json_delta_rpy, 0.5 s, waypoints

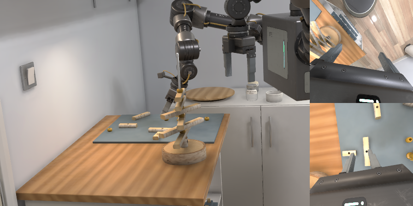R 543 -212 98, 49 -13 -86, -26 -97 0, 39. L 341 259 321, 0 0 -100, -34 94 0, 110. Base. Camera 702 1667 611, -6 -97 -24, -99 9 -8

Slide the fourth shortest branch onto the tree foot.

{"right": {"position": {"x": 6.5, "y": -18.4, "z": -47.5}, "rotation": {"roll": -0.1, "pitch": 0.8, "yaw": -6.3}}, "left": {"position": {"x": -0.2, "y": 0.2, "z": 0.1}}, "base": {"forward": 0.2, "left": 0.0, "turn_left": 0.0}}
